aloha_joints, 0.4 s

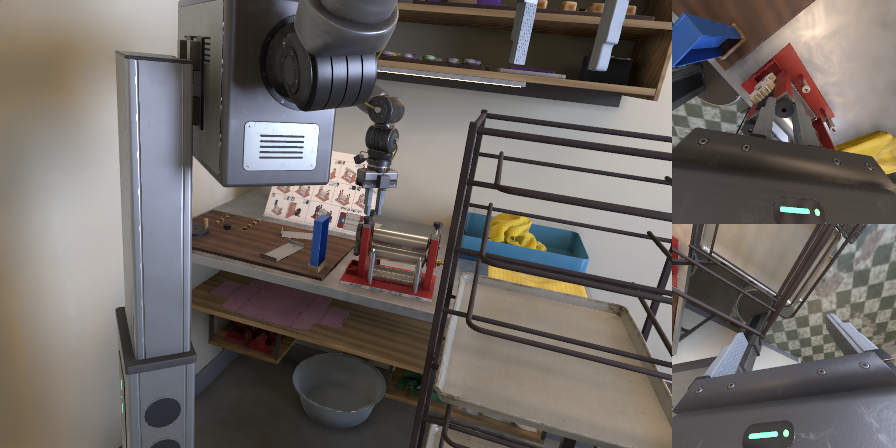R joints 8 140 21 125 -77 56 138, 300 -414 1450, 0 0 -100, 0 -100 0, 110. L joints 91 36 -115 96 -65 -2 58, 522 289 1017, 0 0 -100, 100 -3 0, 24. Torso joints 924. Base. Camera -226 -862 1423, 46 83 -32, 89 -45 10
[1.585, 0.622, -2.012, 1.674, -1.140, -0.031, 1.013, 0.22, 0.147, 2.436, 0.368, 2.176, -1.343, 0.976, 2.403, 1.00, 0.924, 0.000, 0.000, 0.000]

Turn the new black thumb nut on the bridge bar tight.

[1.660, 0.592, -2.145, 1.695, -1.044, 0.012, 0.081, 0.00, 0.147, 2.443, 0.366, 2.167, -1.347, 0.982, 2.392, 1.00, 0.921, 0.000, 0.000, 0.000]
